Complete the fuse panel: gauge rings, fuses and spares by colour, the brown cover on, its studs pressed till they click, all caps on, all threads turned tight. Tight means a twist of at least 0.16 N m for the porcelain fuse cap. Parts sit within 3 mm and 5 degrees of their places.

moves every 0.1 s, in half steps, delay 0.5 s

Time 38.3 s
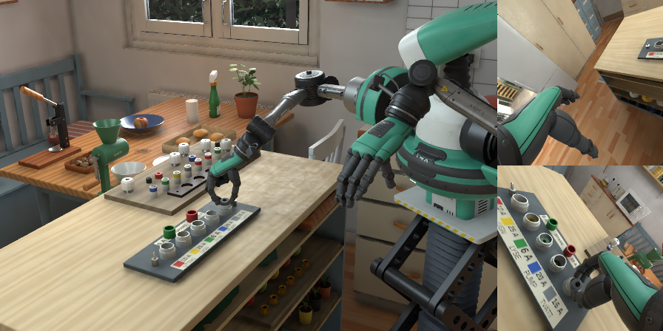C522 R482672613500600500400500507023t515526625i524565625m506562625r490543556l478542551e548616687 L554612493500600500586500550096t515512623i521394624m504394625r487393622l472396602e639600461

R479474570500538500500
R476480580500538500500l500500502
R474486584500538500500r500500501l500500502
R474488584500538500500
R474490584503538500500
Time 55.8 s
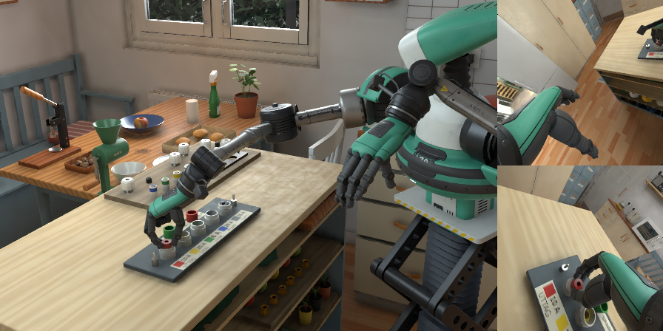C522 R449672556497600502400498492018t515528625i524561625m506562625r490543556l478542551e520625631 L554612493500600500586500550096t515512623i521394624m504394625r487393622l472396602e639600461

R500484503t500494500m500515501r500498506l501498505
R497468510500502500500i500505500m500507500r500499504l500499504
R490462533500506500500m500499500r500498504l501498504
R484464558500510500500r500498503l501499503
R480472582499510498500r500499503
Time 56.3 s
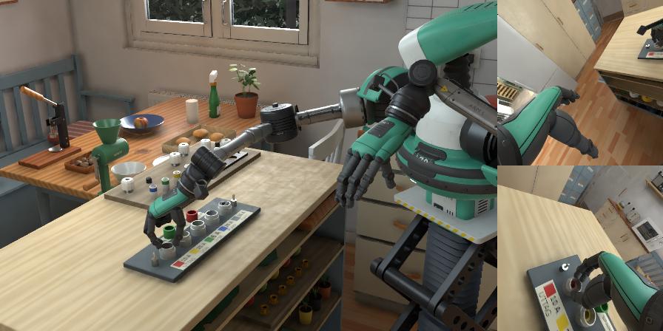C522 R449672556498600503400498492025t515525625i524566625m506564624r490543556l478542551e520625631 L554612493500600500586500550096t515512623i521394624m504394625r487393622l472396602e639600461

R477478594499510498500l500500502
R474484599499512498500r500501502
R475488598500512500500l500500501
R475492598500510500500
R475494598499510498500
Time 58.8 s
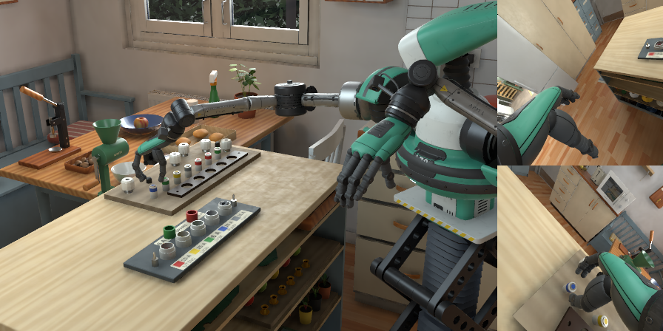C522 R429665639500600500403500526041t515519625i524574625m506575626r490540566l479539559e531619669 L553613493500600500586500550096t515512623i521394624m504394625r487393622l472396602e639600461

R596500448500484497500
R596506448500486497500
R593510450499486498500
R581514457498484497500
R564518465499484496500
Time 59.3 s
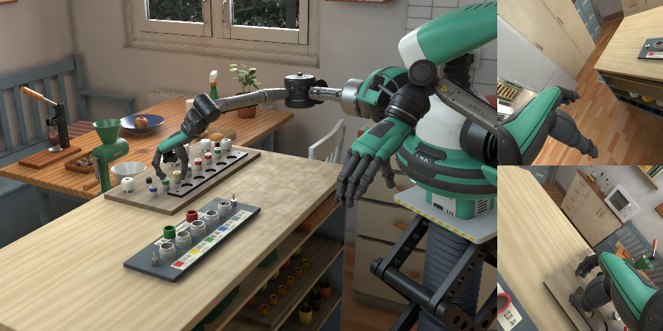C522 R447661629499600500401499514041t515519625i524574625m506575626r490540566l479539559e539616679 L554612493500600500586500550096t515512623i521394624m504394625r487393622l472396602e639600461

R544520475500488497500
R527520486499490498500
R514512492499494498500
hold
R500500500
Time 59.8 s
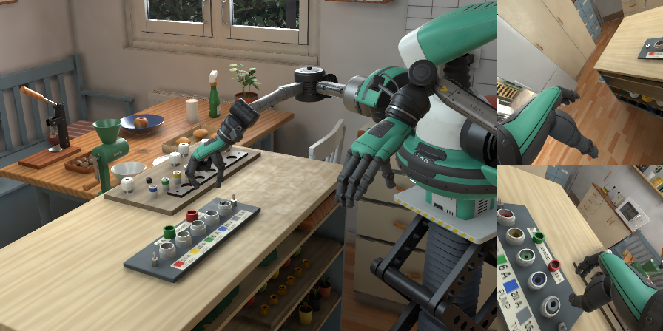C522 R472662616499600500400499500041t515519625i524574625m506575626r490540566l479539559e547613686 L554612493500600500586500550096t515512623i521394624m504394625r487393622l472396602e639600461

hold
Rt500501500i500501500
Rt516507500i501511500m500504501r500500501
Rt540526493i502532496m500517503r500498514l500500505
Rt551546477i502554483m499552496r497524546l497508530
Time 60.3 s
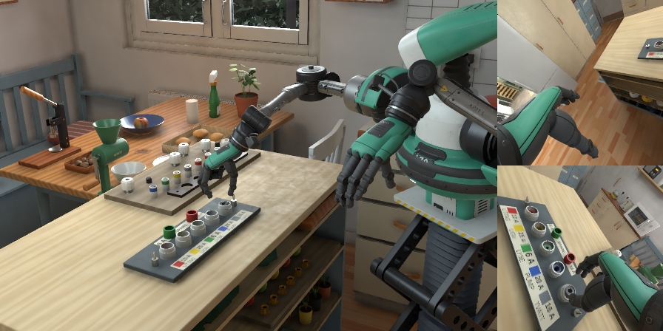C522 R479666612500600500400500492041t515519625i524574625m506575626r490540566l479539559e548613687 L554612493500600500586500550096t515512623i521394624m504394625r487393622l472396602e639600461

Rt535561462i501550477m498567480r492575547l487543544
Rt501562455i501534477m498554475r493604511l479576523
Rt487540470i500514488l482569498
Rt487516489m500503497r500525487l495536487
Rt498499502i497491509m500493506r500501499l501512490
Rt497487510i491462525m499450521r501478513l502498502
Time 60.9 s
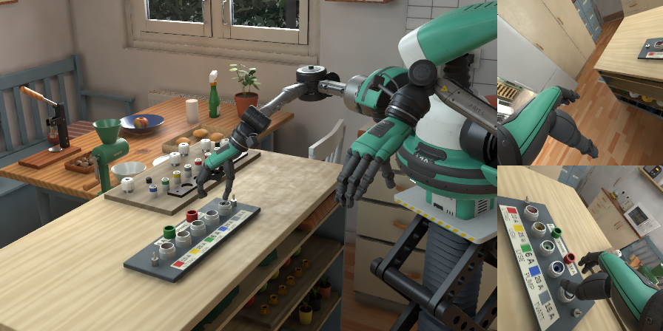C522 R479666612500600500400500492046t555542618i526608621m506598629r490540587l480539570e548613687 L554612493500600500586500550096t515512623i521394624m504394625r487393622l472396602e639600461

Rt489473513i490430527m500409500r504430510l506462513
Rt477461508i495423514m501411466r507408475l514427496
Rt468456497m502449449r506431451l516432467
Rt477469493i501479497m502485466r503474456l504463461
Rt486485496m501497488l504492476
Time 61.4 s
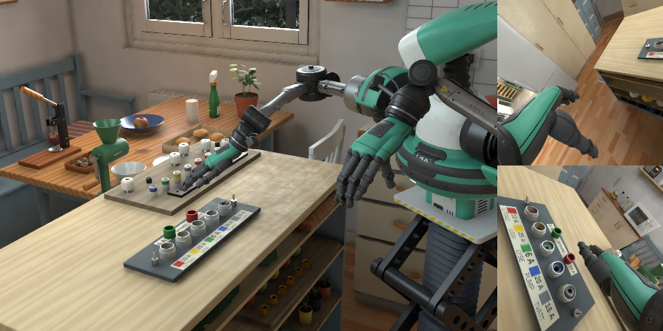C522 R479666612500600500400500492028t560601576i526639602m505647609r483637604l459617591e548613687 L554612493500600500586500550096t515512623i521394624m504394625r487393622l472396602e639600461

Rt494496497i500496499m500499497r500500494l503500493
R503502500t498499498i500497499l502500495
R507514502t499499498i500497499l502501496
R512528506t499499498
R514528505t499499498
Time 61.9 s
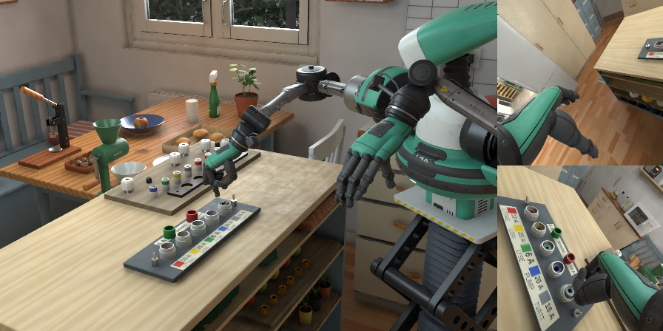C522 R479666612500600500400500492000t528549586i517552626m506545577r490540572l475538570e548613687 L554612493500600500586500550096t515512623i521394624m504394625r487393622l472396602e639600461

R511520504
R505512503
R503508500
R503504500i500499500
hold
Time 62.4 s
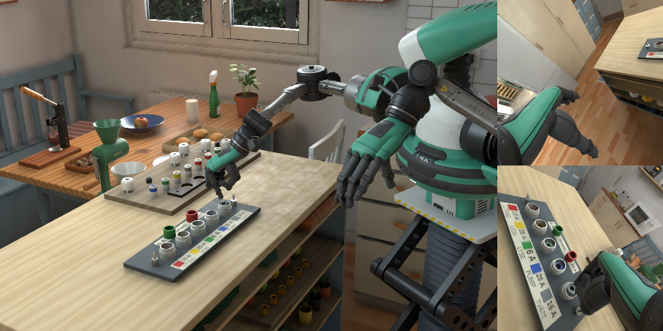C522 R480669613500600500400500493000t522544582i517548625m506544574r490540567l478539560e549612688 L554612493500600500586500550096t515512623i521394624m504394625r487393622l472396602e639600461

R504504502498500507500i500499500
R507506502495500514500
R511506504495500517500
R512508503495500517500
R511508504494500518500
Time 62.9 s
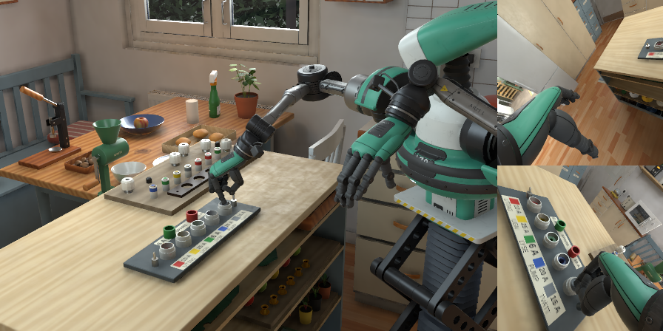C522 R482673613500600500400500492000t521544580i517548625m506544574r490540567l478539559e550612688 L554612493500600500586500550096t515512623i521394624m504394625r487393622l472396602e639600461

R507504502494500518500
R506504501495500514500
R503502500496500508500
R501502502498500504500
R498500501
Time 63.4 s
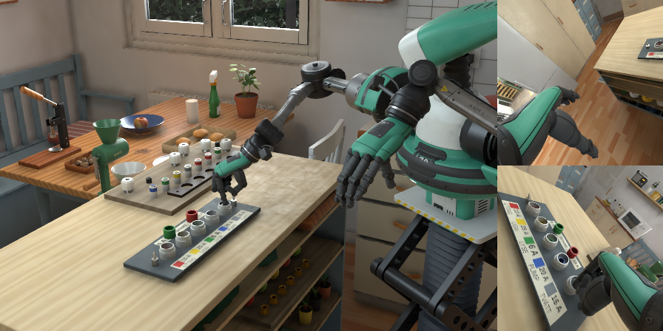C522 R483674613488599496401488493000t521544580i517548625m506544574r490540566l478539559e553610691 L554612493500600500586500550096t515512623i521394624m504394625r487393622l472396602e639600461

R497492500500500497500
R496480498502500493500
R493470498506500485500
R490464497510500477500
R489468496509500473500
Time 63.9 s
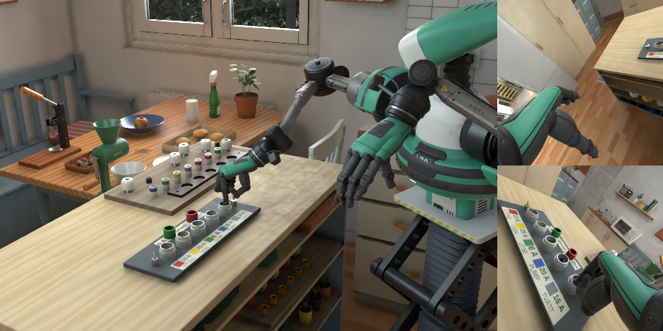C522 R483674614477597492403477493000t521544580i517547624m506544574r490540566l478539559e556609692 L554612493500600500586500550096t515512623i521394624m504394625r487393622l472396602e639600461

R489478496509500475500
R493488498506500485500
hold
R500498500
hold
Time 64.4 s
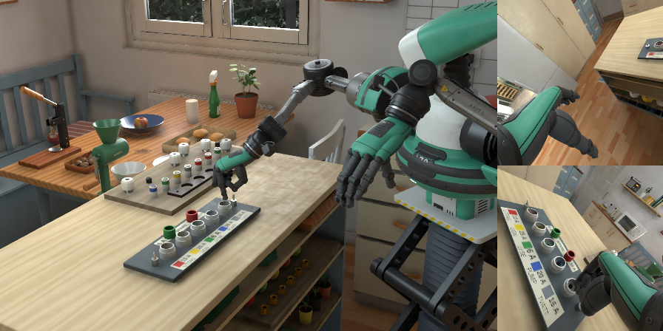C522 R482669614488599497401488493000t521544580i517547624m506544574r490540566l478539559e554610691 L554612493500600500586500550096t515512623i521394624m504394625r487393622l472396602e639600461

Ri500501500
Rt499501508i499509503m500500504
Rt498492529i500527505m499505522
Rt496468542i501540503m499528543
Rt495449533i504544498m500551543
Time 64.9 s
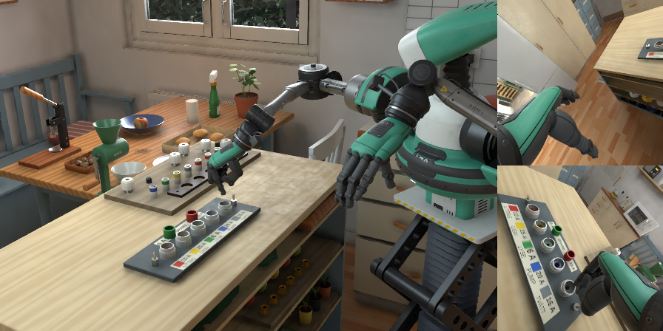C522 R481666613500600501400500493000t521544580i517547624m506544574r490540566l478539559e550612689 L554612493500600500586500550096t515512623i521394624m504394625r487393622l472396602e639600461

Rt497455514i504527497m501551526l501500500
Rt498473500i503518496m501531507
Rt499490498i504508498m501517500
hold
hold
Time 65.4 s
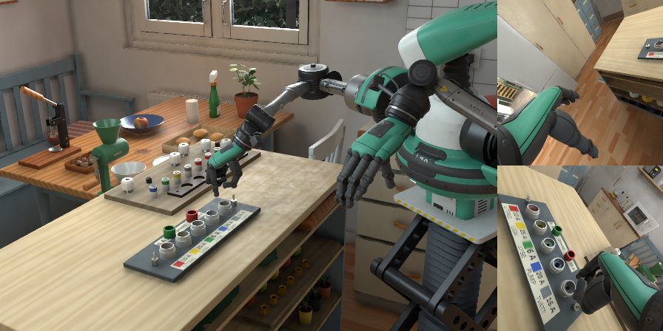C522 R481666613500600501400500493011t519535610i517574629m505550600r490540566l478539559e550612689 L554612493500600500586500550096t515512623i521394624m504394625r487393622l472396602e639600461

R488488507500502500500t500503501i500497501m500497500
R473478514500506500500t500509501i500492501m500490500
R452478523500510500500t500514501i500489500m500488500
R435482531500512500500t500512500m500488500
R426486535500514500500t500510500i500496498m500488500
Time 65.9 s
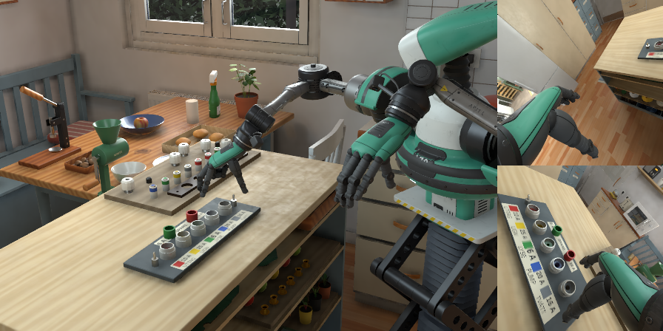C522 R481666613500600500400500493096t515489623i523604625m506606625r490540566l479539559e550612689 L554612493500600500586500550096t515512623i521394624m504394625r487393622l472396602e639600461

R426492538500514500500t500511500i500494499m500488500
R426494538498512501500t500513500i500489500m500488500
R426496538500512503500t500511500i500488500m500489500e477506480
R424500536501512502500t500503500i500489500m500495500e472506474
R424502536501514502500t500502500i500495500m500497500
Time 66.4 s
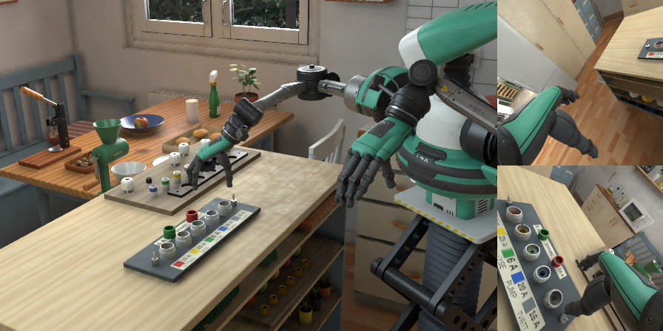C522 R472662618500600500400500499076t515502625i523592626m506593625r490540566l479539559e548612687 L554612493500600500586500550096t515512623i521394624m504394625r487393622l472396602e639600461

R427508537501514502500t500498500i501500500
R427508537501512502500t500504499i500499500m500496499r500500499l500500499
R430512534500512503500t500502500i500498500m500499500l500500501
R438516531500512503500t500503500m500499500l501500500
R456518522501512502500t500506499i500496499m500498499r500501498l500500499
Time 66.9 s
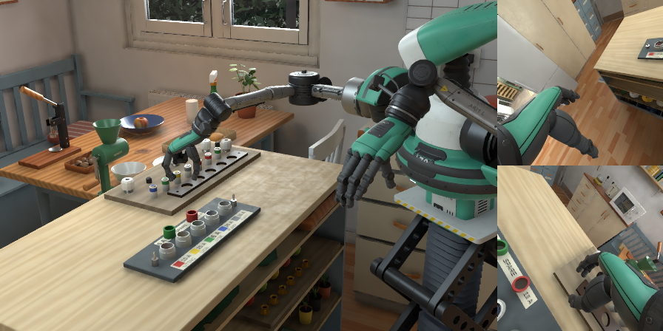C522 R451660628501600500401501511045t515517625i523578625m506576625r490540566l479539559e541615681 L554612493500600500586500550096t515512623i521394624m504394625r487393622l472396602e639600461

R471518512502510503500t500501500i500499500m500501500r500500501l501500500
R488512507t500499500r500500501l500500501
Rl500500501
hold
hold
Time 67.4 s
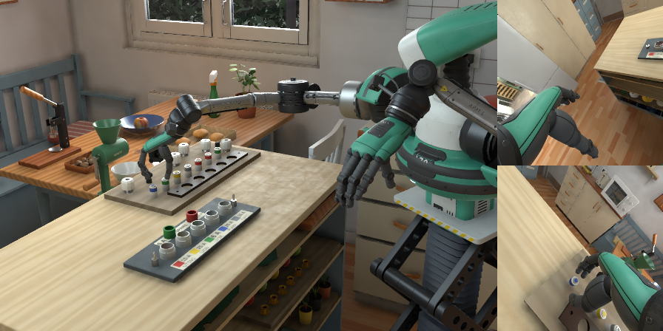C522 R432663638501600499403501523041t515519624i524575625m506574625r490540566l479539560e532618671 L554612493500600500586500550096t515512623i521394624m504394625r487393622l472396602e639600461

R500518500t500503500i500497500m500497500
R501536502t500505500i500495500m500495500
R502536503i500495500m500495500
R502526503t500504500i500495500m500495500
R503512500t500504500i500495500m500495500
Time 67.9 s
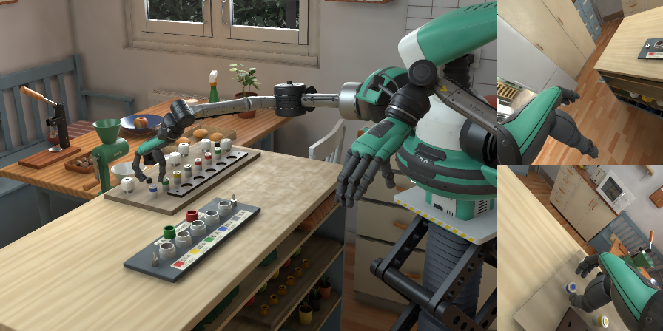C522 R428666639500600500404500527040t515520624i524574625m506574625r490540566l479539560e531619668 L554612493500600500586500550096t515512623i521394624m504394625r487393622l472396602e639600461

R502504499i500495500m500495500
Rt500504500i500495500m500495500
Rt500504500i500495500m500495500
Rt500504500i500495500m500495500
Rt500499500i500495500m500498500
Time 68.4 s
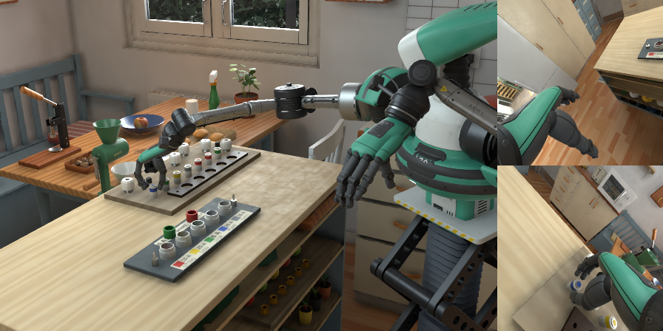C522 R429673640500600500404500527029t515525624i524568625m506569625r490540566l479539560e531621668 L553612493500600500586500550096t515512623i521394624m504394625r487393622l472396602e639600461

R500498500i500494500m500500499
R500490500t500505499i500498499m500498499
R502478499t501512497i499498498m500496498r500500497l500500498
R506462495500496500500t501510498i499500499m500497499l501500497
R516450488500492500500i499498499m500496499r500500497
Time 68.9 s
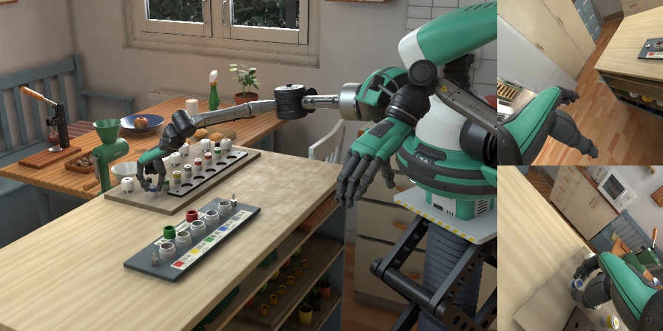C522 R429674640500600500404500527017t515529625i524561626m506562626r490540566l479539560e531621668 L554612493500600500586500550096t515512623i521394624m504394625r487393622l472396602e639600461

R535446470500490500500i499496499m500495498r500500497l501501497
R553450451499490498500t500508498r500500497
R564460442499490498500t500509498r500500497l500500498
R569472439500488500500t500510498m500494498r500500497l500500498
R571482434500488500500t501511497i499495498l500500498
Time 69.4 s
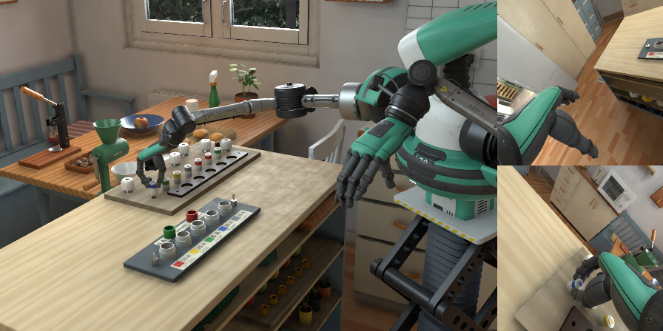C522 R430668639500600500403500525015t515530624i524560625m506561625r490540564l479539558e532619669 L553612493500600500586500550096t515512623i521394624m504394625r487393622l472396602e639600461

R572488433499488498500r500501497l500501498
R574492432499488498500l500501498
R574498432500488497500
R572504433500490497500
R569510436499490498500t500511497m499493497r500502499l500501499
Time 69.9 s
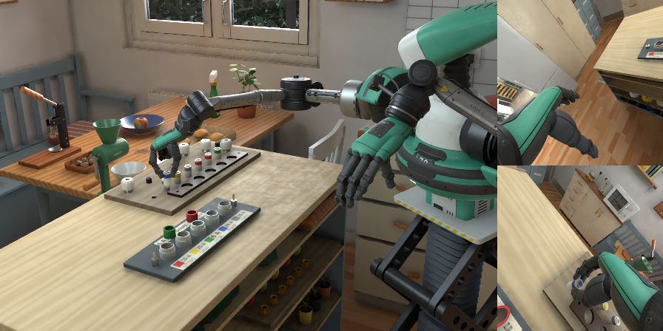C522 R443658627499600500401499516015t515530624i523559625m506561625r490540560l479540554e536617675 L554612493500600500586500550096t515512623i521394624m504394625r487393622l472396602e639600461

R558514447499488498500
R545518460499488498500
R529520475500490497500
R516518488
R505510496499498498500
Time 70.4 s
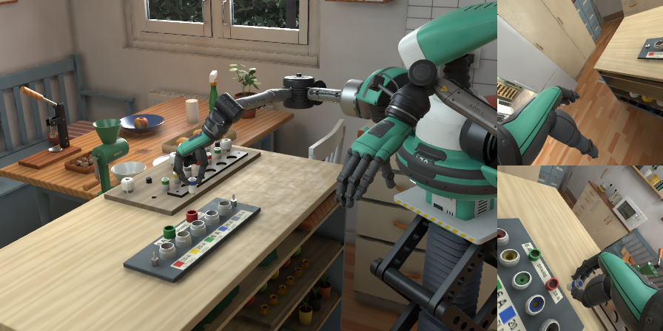C522 R463656608499600500400499506015t516531624i523559625m507561625r490541557l478541552e537616677 L554612493500600500586500550096t515512623i521394624m504394625r487393622l472396602e639600461

hold
R500500500
hold
hold
R502504499507500502500e494496492
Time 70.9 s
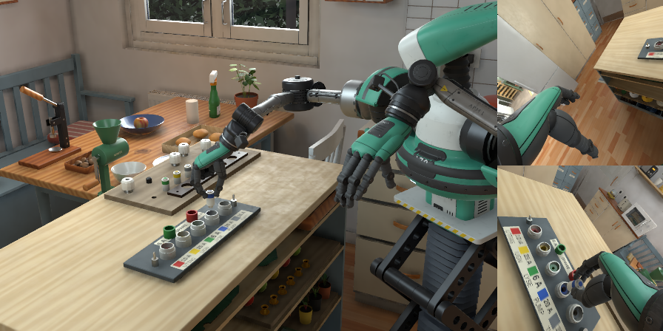C522 R473661599500600500400500497014t515531624i523559625m506561625r490543556l478542551e537618676 L554612493500600500586500550096t515512623i521394624m504394625r487393622l472396602e639600461

R502508496512500503500
R500510497510500503500
R500514500
R500518500
R500522500
R501520502
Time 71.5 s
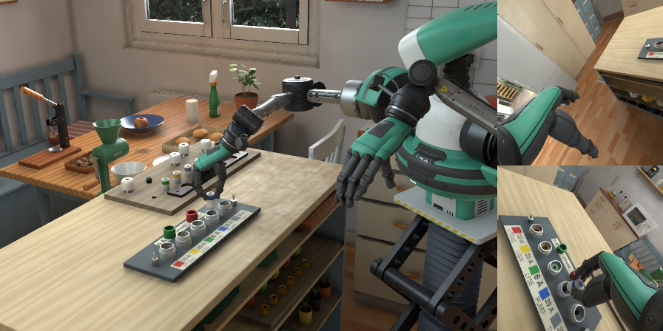C522 R474662599499600503400499497014t515531624i523559625m506561625r490543556l478542551e536618675 L554612493500600500586500550096t515512623i521394624m504394625r487393622l472396602e639600461

R500514500
R500510500i500496499r499501500
R500508500
hold
hold
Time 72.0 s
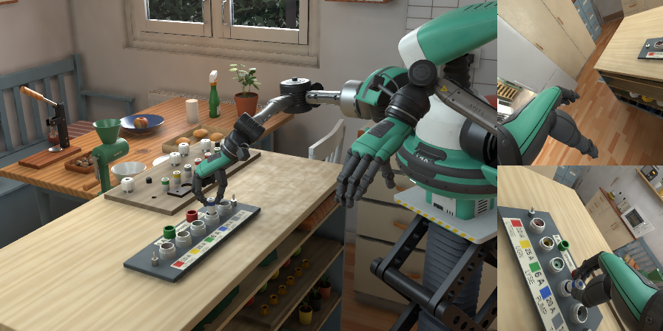C522 R473666598499600506400499497014t515531624i523559625m506561625r490543556l478542551e535619674 L554612493500600500586500550096t515512623i521394624m504394625r487393622l472396602e639600461

hold
R502500499t500505499i499498500m500496499
R502502499t501500500i499500500m500499500
Rt500499500i500501500m500501500
R501500502t500499500i500502500m500502500
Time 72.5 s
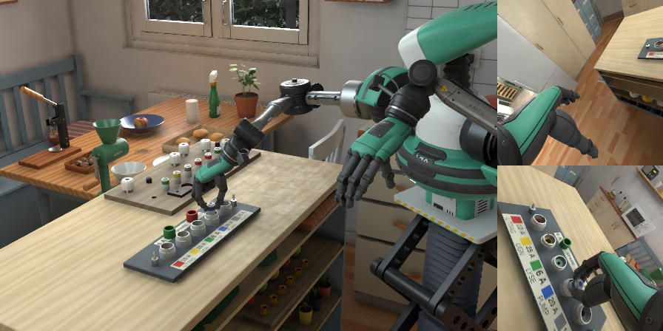C522 R473669598499600506400499497014t515531624i524559625m506561625r490543556l478542551e536619674 L554612493500600500586500550096t515512623i521394624m504394625r487393622l472396602e639600461

Rt500498500i501503500m500503500
Rt500497500i500503500m500503500
Rt500492500i500510500m500508500r500498503l500499503
R500496500t500491500i500512500m500510500r500499503
R500482500t499494500r500498506l501498506
R498468504r500499504l501499503
R493464526500506500500r500500504l500500503
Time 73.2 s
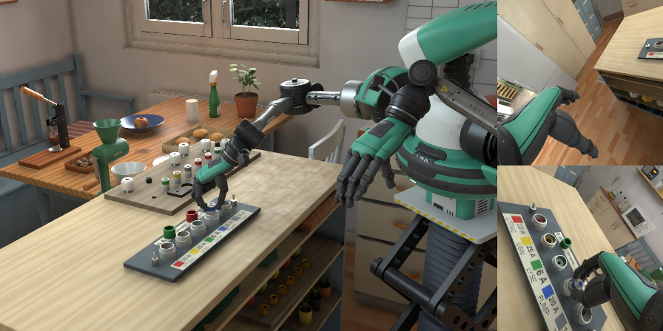C522 R474670598499600506400499497019t516528625i524561626m506563625r490543556l478542551e536619674 L554612493500600500586500550096t515512623i521394624m504394625r487393622l472396602e639600461

R485466552500514500500r500500502l500500502
R479474577498518501500r500500502
R475482591498518501500r500500502
R471488596497518500500i499500500r500500502l501500501
R471492596497518500500r500499501
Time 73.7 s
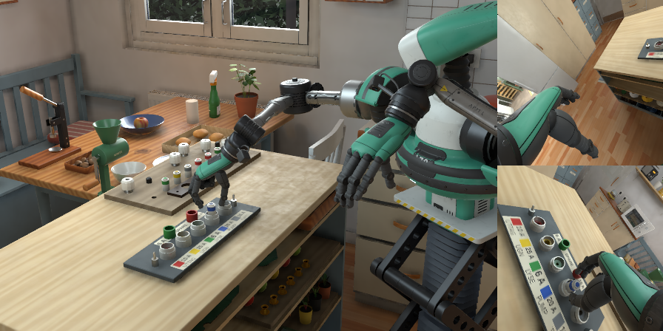C522 R473666599499600506400499497040t515519625i524574626m506574626r490541562l478540556e536619675 L554612493500600500586500550096t515512623i521394624m504394625r487393622l472396602e639600461

R473496595498518501500r500499501
R473498595500516500500l500499501
R473500598500518500500
R473500598498518501500
R473502595498518501500
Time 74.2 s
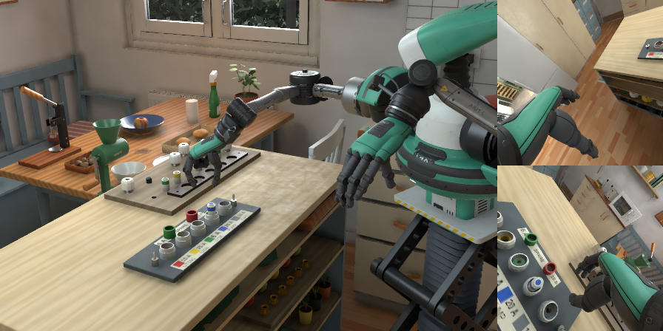C522 R468660619499600504401498512040t515519625i524574626m506574626r490541565l478540558e544614683 L554612493500600500586500550096t515512623i521394624m504394625r487393622l472396602e639600461

R473504595498518501500
R473508595498518501500
R474512594498518501500
R477514581498518501500
R482516565497518500500
